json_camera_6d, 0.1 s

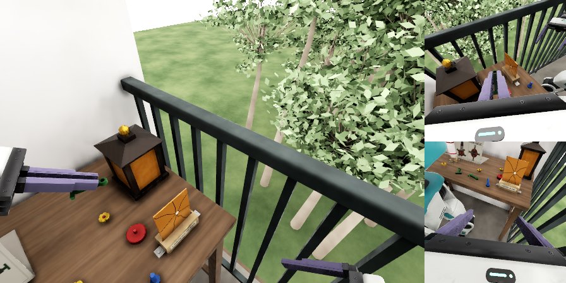R 144 317 385, -76 23 61, 38 -60 70, 128. L -273 90 436, 74 17 65, 46 57 -68, 11. Base. Head 13 40. Camera 1346, 0 -77 -64
{"right": {"position": [0.144, 0.317, 0.385], "rotation": [-0.527, -0.769, -0.362, 0.385, -0.596, 0.705], "gripper": 0.128}, "left": {"position": [-0.273, 0.090, 0.436], "rotation": [0.488, -0.802, -0.344, 0.459, 0.571, -0.681], "gripper": 0.011}, "base": [0.000, 0.000, 0.000], "head": [0.225, 0.699]}

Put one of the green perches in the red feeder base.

{"right": {"position": [0.145, 0.316, 0.385], "rotation": [-0.527, -0.769, -0.362, 0.385, -0.596, 0.705], "gripper": 0.128}, "left": {"position": [-0.273, 0.090, 0.436], "rotation": [0.488, -0.802, -0.344, 0.458, 0.571, -0.681], "gripper": 0.000}, "base": [-0.011, -0.001, 0.108], "head": [0.225, 0.699]}
